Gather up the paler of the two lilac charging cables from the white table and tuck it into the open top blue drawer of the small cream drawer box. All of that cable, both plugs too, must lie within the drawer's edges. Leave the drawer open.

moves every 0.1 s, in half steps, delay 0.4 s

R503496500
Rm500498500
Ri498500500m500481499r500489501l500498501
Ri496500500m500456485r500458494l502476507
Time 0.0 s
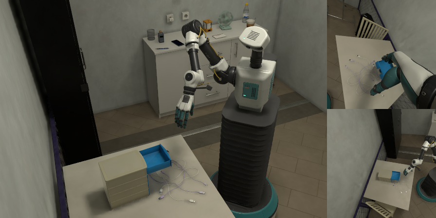C535 R519757592500600500458500409096t515488623i521606624m504606625r487607622l472604602e534670686

R503498500i495500500m502444462r502436467l506446496
Ri496500500m502457456r503447447l507438468
Rm502481467r502475452l504460454
Rm501495486
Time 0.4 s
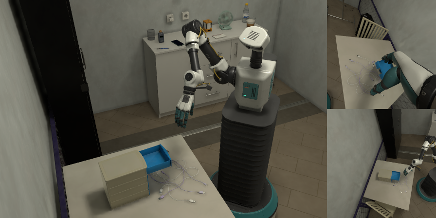C535 R519757592500600500458500409096t515488623i520606624m504595625r487601622l472603603e534670686

Rm500498493l501500485
Rm500500495r500500498l501500497
Rl501500498
R503498500
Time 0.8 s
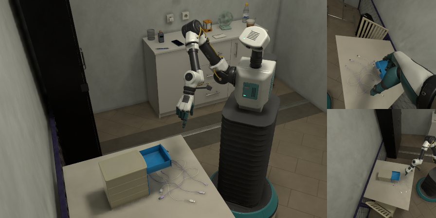C535 R519757592500600500458500409072t515488623i516605624m506544580r490540570l478538570e534670686

R500500500l500500498
R499500502500498500500l500500498
R496502502
R496504502498498499500
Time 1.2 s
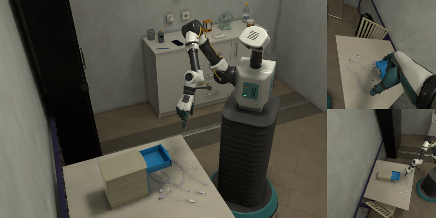C535 R519757592500600500458500409072t515488623i515605624m506544574r490540567l479539562e534670686

R493506502497496500500
R492508504497496500500
R489510504497496500500
R489512504498496499500
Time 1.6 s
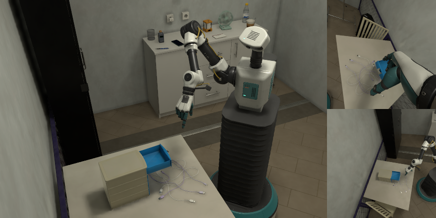C535 R518758593500600500458500409072t515488623i515605624m506544574r490540567l478539560e532671687

R489514504497496497500
R488516505496496499500
R486518504496496499500
R483522504496496499500
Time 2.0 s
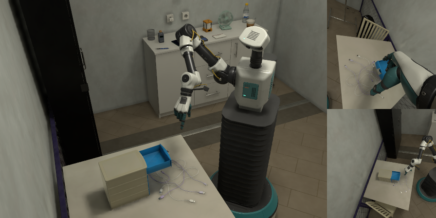C535 R516760593501600498461498408072t515488623i515605624m506544574r490540567l478539560e525677691

R483524504496496499500
R485528506494496500500
R485530506494496500500
R485534506496496499500
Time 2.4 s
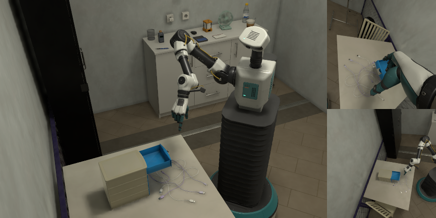C535 R513764594503600495463496407072t515488623i515605624m506544574r490540567l478539560e516687695

R485536506496498499500
R488538505496500499500
R488542505496500499500
R489544507496500499500
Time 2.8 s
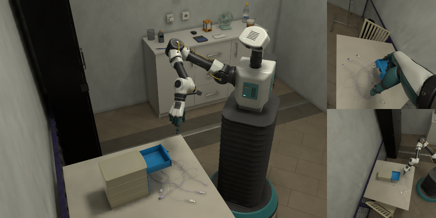C535 R509770595503600492466493406072t515488623i515605624m506544574r490540567l478539560e508703701

R492546506496502499500
R495546506496502499500
R498548506496502499500
R502550504497502497500
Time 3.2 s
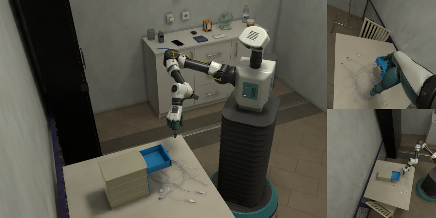C535 R506779597504599489467491406072t515488623i515605624m506544574r490540567l478539560e502722705

R505552504497504497500e522602505
R506554505500504497500e527596505
R509554505500506497500
R512552505501506496500
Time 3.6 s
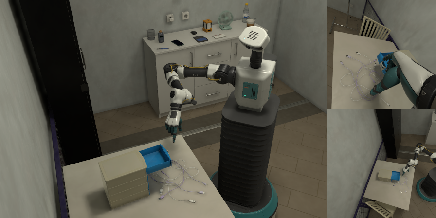C535 R505788598506599485465488407072t515488623i515605624m506544574r490540567l478539560e502747708

R515550504501506496500
R517550504501504496500
R522550505502504494500
R525546505502504494500
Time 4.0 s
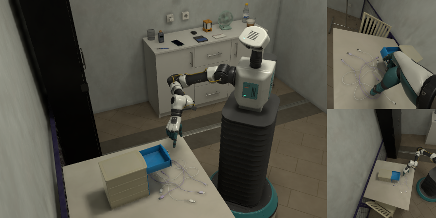C535 R506800599508598484462489408072t515488623i515605624m506544574r490540567l478539560e508768709

R525544505502506494500
R526540504502506494500
R526538504504504495500
R526534504504502495500
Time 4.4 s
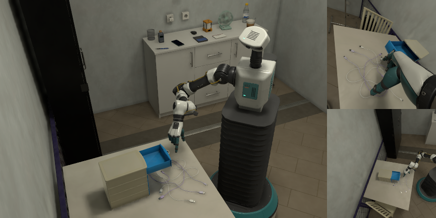C535 R509810601511598485459491409072t515488623i515605624m506544574r490540567l478539560e517785708

R526530504504502495500
R524526502504504495500
R523522501502504494500
R521520500502502494500
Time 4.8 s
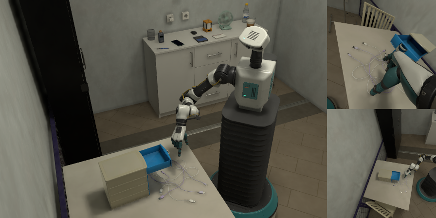C535 R513817602514598486456494411072t515488623i515605624m506544574r490540567l478539560e528798706

R520516501
R517512501503500497500
R513508500
R508506499501502498500
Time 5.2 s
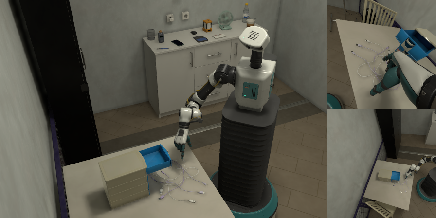C535 R518823602518598488453497412072t515488623i515605624m506544574r490540567l478539560e537806703

R506502500
hold
hold
hold
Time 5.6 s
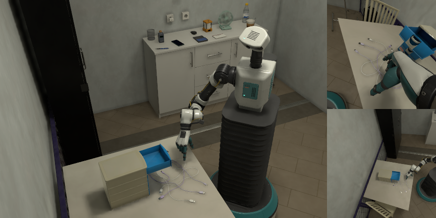C535 R521826603520597489453500412072t515488623i515605624m506544574r490540567l478539560e542809702

hold
hold
R504496498
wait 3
R501508490500504500500t500508501i500487501
R499518483500508500500t500512501i500483499
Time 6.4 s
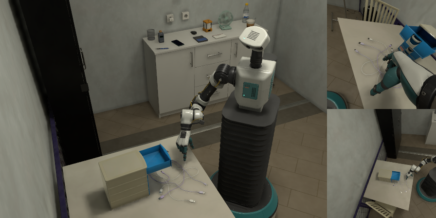C535 R521827603520597489453500412072t515488623i515605624m506544574r490540567l478539560e544810701

R498526477500510500500t500513501i500485496
R497528476502510501500t500511498i500486485
R497530476502510501500t500511492i501488485
R495530478500510500500t501514483i501490488
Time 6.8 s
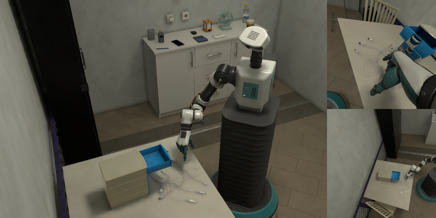C535 R521827603520597489452500412069t515489623i515603625m506544574r490540567l478539560e545811700

R497530479500512500500i501490495
R495528478499512502500t501510489i501491499
R497528479499512502500t500510496i501488500
R495528478502510501500t501510499i501495500
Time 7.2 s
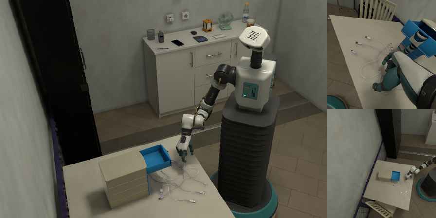C535 R520833598519597488446500416041t515506622i516579612m506544574r490540567l478539560e554817692

R495528478502512501500t501510500i501495500
R495528478500512500500t501507500
R497526482500512500500t500506500i500497500
R497520485499510502500t500501498i501494497m500500499r500501499l501500499
